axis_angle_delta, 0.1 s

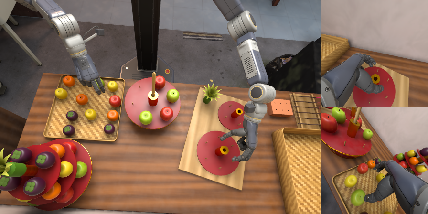R 451 -162 124, 0 0 -100, 88 48 1, 85, tips 15 -4 124, 24 97 125, 7 96 125, -10 40 66, -21 39 59. L 695 397 122, 33 -55 -77, -86 -51 0, 70, tips 15 -4 125, 24 -89 126, 7 -89 125, -10 -41 66, -22 -39 60. Base. Camera 820 94 809, -37 3 -93, -6 100 6

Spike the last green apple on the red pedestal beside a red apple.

right position: -2.9 -2.2 -1.8; rotation: -0.06 0.06 -1.00 6.0; gripper: 8.5; thumb: 0.0 -0.1 0.0; index: 0.0 0.0 0.0; middle: 0.0 0.1 0.0; ring: 0.0 0.0 0.0; little: 0.0 0.0 0.0
left position: 0.0 0.0 0.0; gripper: 6.9; thumb: 0.0 0.1 0.0; index: 0.0 0.0 0.0; middle: 0.0 0.0 0.0; ring: 0.0 0.0 0.0; little: 0.0 0.0 0.0
base: 0.0 0.0 0.0
